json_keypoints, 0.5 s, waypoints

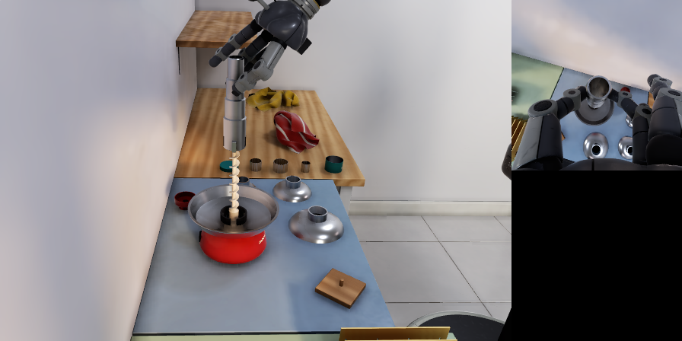R 794 0 398, 64 16 -75, 26 -97 1, 30, tips 0 -28 175, 30 95 176, 0 26 177, -30 95 176. Base. Camera 782 826 628, -3 -89 -46, -100 2 4
{"arm": {"points": [717.5, -19.4, 488.3, 787.6, 24.3, 397.8, 800.7, -24.2, 398.5], "thumb": [0.0, -27.7, 175.3], "index": [30.3, 95.5, 176.3], "middle": [0.0, 25.8, 177.4], "ring": [-30.3, 94.8, 176.5]}, "base": [0.0, 0.0, 0.000]}

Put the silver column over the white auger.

{"arm": {"points": [716.7, -19.7, 366.8, 789.0, 16.7, 276.5, 798.2, -17.7, 277.0], "thumb": [0.0, -9.2, 168.6], "index": [30.3, 95.3, 176.5], "middle": [0.0, -2.1, 166.4], "ring": [-30.3, 95.3, 176.0]}}
